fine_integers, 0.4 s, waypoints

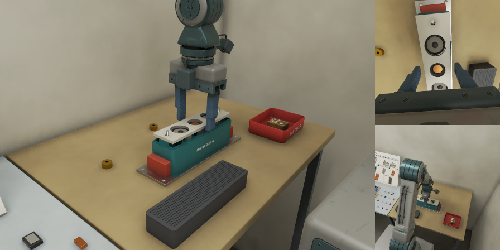R 480 75 884, 1 -1 -100, -100 -10 0, 68. Camera 70 514 1138, 64 -65 -41, -70 -71 2
48038,7462,88387,23263,-21099,123,6782

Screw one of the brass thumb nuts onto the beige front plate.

48154,7760,91137,23711,-20584,109,6482
